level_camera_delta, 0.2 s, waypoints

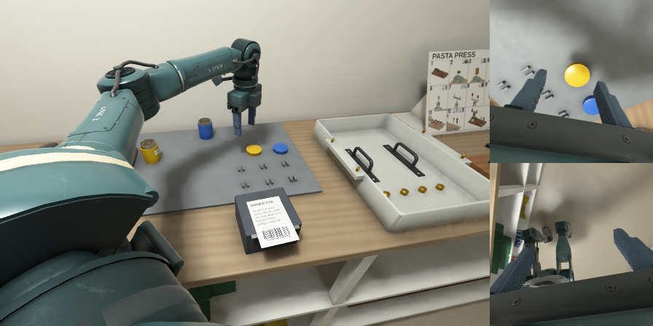R 453 55 -24, 0 100 0, 71 0 -70, 110. L 0 344 609, -1 100 1, 55 0 83, 66. Base. Head 45 39. Camera 455, 0 63 78, 100 0 0

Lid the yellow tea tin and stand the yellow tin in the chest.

R500500500 L528507503499500498500 B500500500
